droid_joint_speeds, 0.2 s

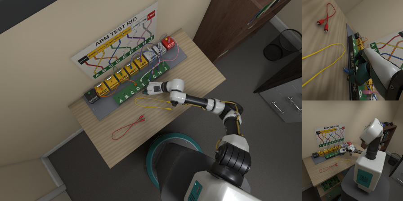R joints -7 46 112 53 -41 -35, 473 -367 45, 40 -13 -91, 72 66 22, 11, tips 17 28 106, 18 66 108, 6 44 74, -10 40 66, -22 38 59. Torso joints 312. Base. Camera 344 -125 1096, 8 -17 -98, -89 -46 1

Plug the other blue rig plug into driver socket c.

[-0.03, -0.07, -0.17, 0.00, 0.18, 0.52, 0.87, 0.000, 0.000, 0.000, 0.000, 0.000, 0.000, 0.000, 0.000, 0.000, 0.000, 0.000, 0.000, 0.000, 0.000, 0.000, 0.000, 0.000, 0.000, 0.00]
